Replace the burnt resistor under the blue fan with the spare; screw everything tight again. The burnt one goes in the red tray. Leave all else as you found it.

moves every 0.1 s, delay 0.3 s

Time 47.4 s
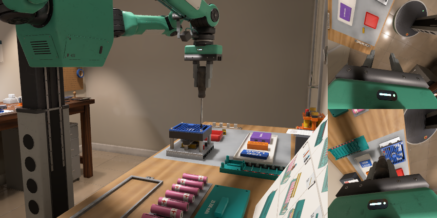C509 R532519476500600500430500572029e466431419 L524472570499600500402499518045e511445657

R498499499499559501500e502489509
R498499500499559501500
R499499500499558500500
R498499500499559500500
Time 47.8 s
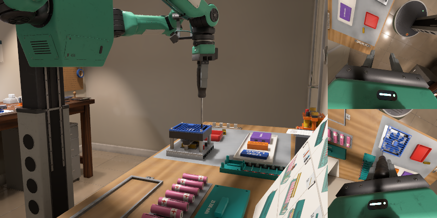C509 R532519476500600500500500600029e466428421 L524472570499600500402499518045e511445657

R498499500500559500500
R499498500500559500500e503486514
R499498499499554501500
R499498499499534500500
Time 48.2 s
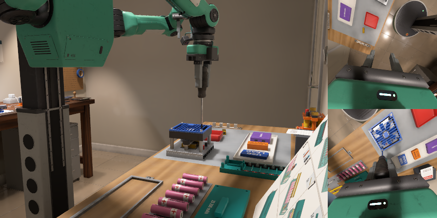C509 R532519477500600500584500554029e466420426 L524472570499600500402499518045e511445657

R498500500500512500500
R498499499
R498499499500500500500
hold
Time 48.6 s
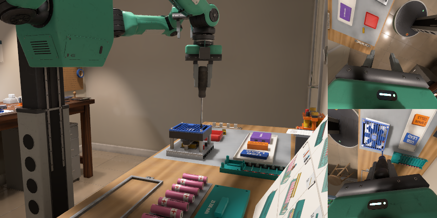C509 R532519477500600500600500495029e467416430 L524472570499600500402499518045e511445657

hold
R499502500
R499505499500496500500
R499504499501476500500
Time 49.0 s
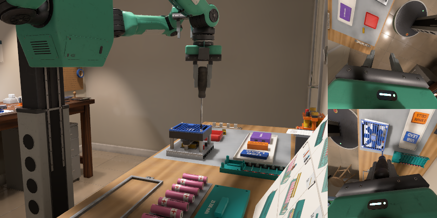C509 R532519477500600500600500494029e467416430 L524472570499600500402499518045e511445657

R498502499501454499500
R498502499501444499500
R498502499501441499500
R499502499501441499500
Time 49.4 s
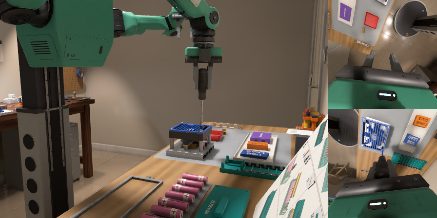C509 R532520477499600500600501509029e467418429 L524472570499600500402499518045e511445657

R499501499501441499500e500514493
R499501499501441499500
R499501500501441499500
R499501499501441499500
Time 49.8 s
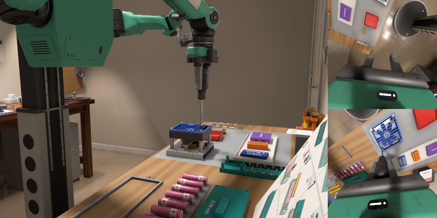C509 R532520476499600500549501587029e467426423 L524472570499600500402500518045e511445657

R499501499502441499500e499511494
R499501499502442499500
R499501500501442499500
R499501500501441499500
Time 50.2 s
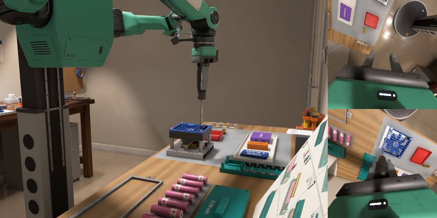C509 R532520476499600499473500596029e466430421 L524472570499600500402499518045e511445657

R499501500502441499500
R499501500502441499500e500510497
R499501500501441499500
R499501500501441499500
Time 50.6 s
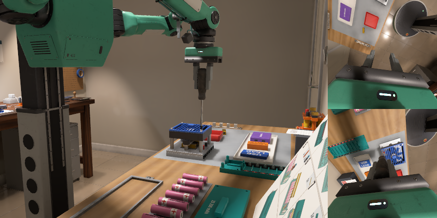C509 R532520476499600499405499530029e466436418 L524472570499600500402499518045e511445657

R499501500501441499500
R499501500501441499500e500509498
R499501500501441499500
R499501500501441499500e501507500
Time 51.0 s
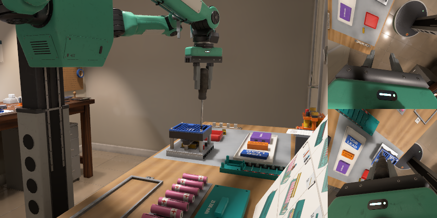C509 R532520476499600499416499445029e466439417 L524472570499600500402499518045e511445657

R499500500501445499500
R499496500501465499500
R499492500500492499500
R498493500500522500500
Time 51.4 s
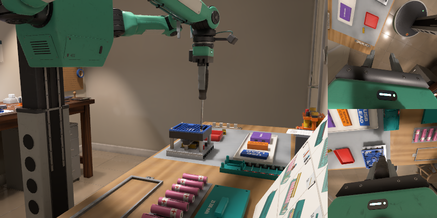C509 R532520476499600500489500401029e465441416 L524472570499600500402499518045e511445657

R497497500500545500500
R498499500499555500500e502493504
R499498499499556500500
R499498499500557500500
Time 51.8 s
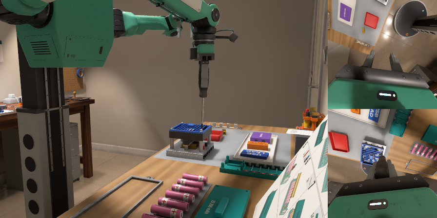C509 R533519476500600500493500400029e465440416 L524472570499600500402499518045e511445657

R498500499500558500500e501494503
R497499499500557500500
R498498500500553500500
R498498500500533500500
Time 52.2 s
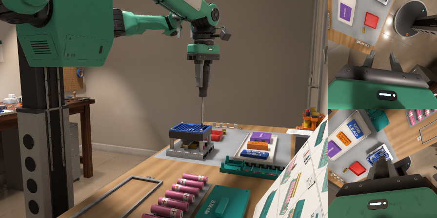C509 R533518476500600500421500438029e465438417 L524472570499600500402499518045e511445657

R498499499500512500500
hold
hold
R498500499
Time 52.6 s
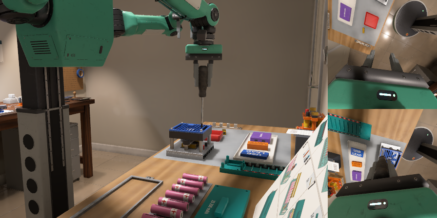C509 R532518476500600500400500505029e465435418 L524472570499600500402499518045e511445657

R497502499
R497503499
R498503499500496500500
R499503499500476500500
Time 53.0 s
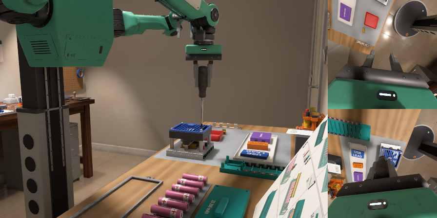C509 R532519476500600500400500507029e465435417 L524472570499600500402499518045e511445657

R499502500500455500500e502508501
R498501500500446500500
R498501499501444500500
R498501499501443500500e501509499
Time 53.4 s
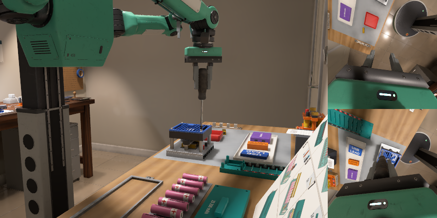C509 R532520476500600500402500482029e465436417 L524472570499600500402499518045e511445657

R499501500501443500500
R498501500500443500500
R498501500500444500500e502506502
R498501500500443500500
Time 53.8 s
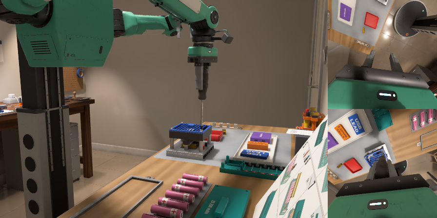C509 R532520476500600500448500414029e465439416 L524472570499600500402499518045e511445657

R498501500500446500500
R498501499500467500500
R498501499500488500500
hold
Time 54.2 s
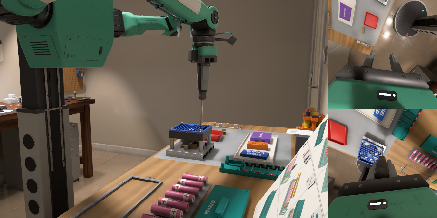C509 R532520476500600500538500408029e465442416 L524472570499600500402499518045e511446657

hold
R498496499
R498491499500503500500
R499491501500516500500
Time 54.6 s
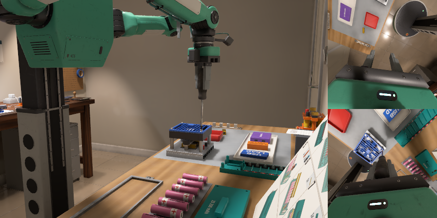C509 R532520476500600500548500412029e465443415 L524472570499600500402500518045e511446657

R500495504499530500500
R501498507499542500500e506495509
R502499508500550500500e507495510
R502499508500555500500e506494510
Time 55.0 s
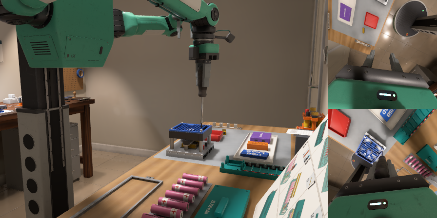C509 R532518477500600500526500403029e465441416 L524472570499600500402499518045e511446657

R502498508500557500500e506496510
R502498508500559500500e506494511
R502498508500559500500
R502498508500559500500
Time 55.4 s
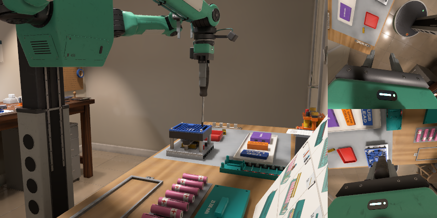C509 R534518480500600500458500409029e467439419 L524472570499600500402499518045e511445657

R502498509500559500500
R502499508500559501500
R502499508499559501500e507492515
R502498508499559500500e506491514
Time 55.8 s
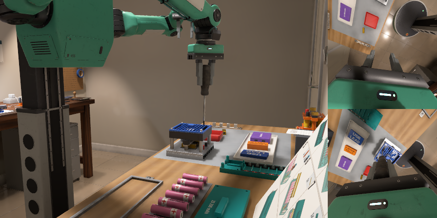C509 R536518484500600500401500486029e470435424 L524472570499600500402499518045e511445657

R502498509499558500500e505491514
R502499508500559500500e505491514
R502498508500559500500
R502498508499559500500
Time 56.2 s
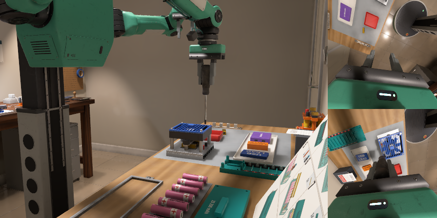C509 R537517488500600500420500559029e471432429 L524472570499600500402499518045e511445657

R502499508499559500500
R502498508499559500500
R502498508499559500500
R502499508499559500500e504489520
